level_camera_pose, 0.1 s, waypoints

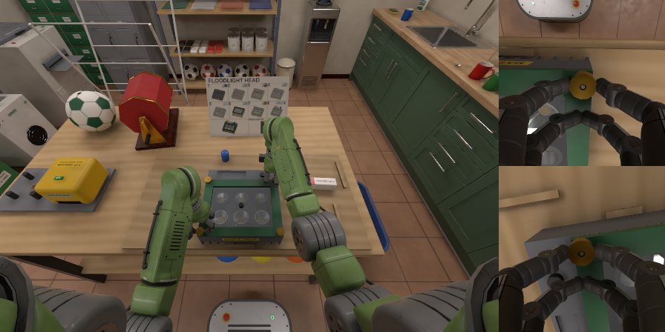R 86 660 457, 0 100 0, -14 0 -99, 21, tips 18 -19 146, 18 19 146, -18 7 143, -18 -5 142. L -164 660 266, 0 100 -1, -100 0 1, 21, tips 19 19 146, 18 -18 146, -18 -6 142, -18 6 142. Base. Head 0 52. Camera 782, 0 78 62, 100 0 0
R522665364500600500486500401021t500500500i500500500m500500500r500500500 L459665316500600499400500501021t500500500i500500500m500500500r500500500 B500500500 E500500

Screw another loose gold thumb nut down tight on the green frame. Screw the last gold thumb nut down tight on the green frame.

R524665368500600500410500456006t500511496i500481493m500496499r500504498 L463665315500600500445500583007t499485495i500520492m500507497r500493497 E501499
